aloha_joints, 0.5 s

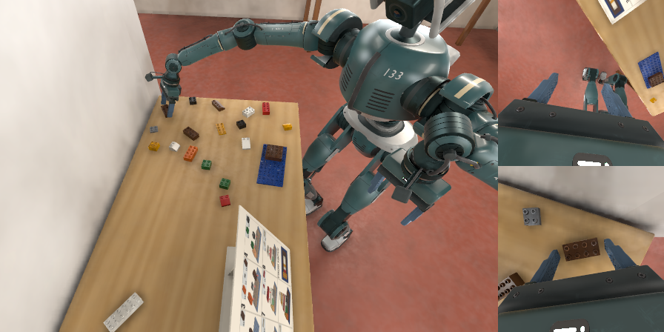R joints 79 55 -106 36 114 -50 -18, 573 -594 25, 35 -3 -94, -10 -99 -1, 84. L joints 103 69 -75 118 108 -111 53, 357 298 304, 1 -1 -100, -1 -100 1, 82. Torso joints 326. Base. Camera 782 373 815, -34 -51 -79, -84 54 2
[1.805, 1.198, -1.311, 2.062, 1.888, -1.937, 0.927, 0.75, 1.372, 0.953, -1.847, 0.630, 1.991, -0.877, -0.317, 0.76, 0.326, 0.000, 0.000, 0.000]

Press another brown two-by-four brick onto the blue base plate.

[1.805, 1.198, -1.311, 2.062, 1.888, -1.937, 0.927, 0.75, 1.360, 0.945, -1.841, 0.616, 1.997, -0.874, -0.326, 0.40, 0.326, 0.000, 0.000, 0.000]
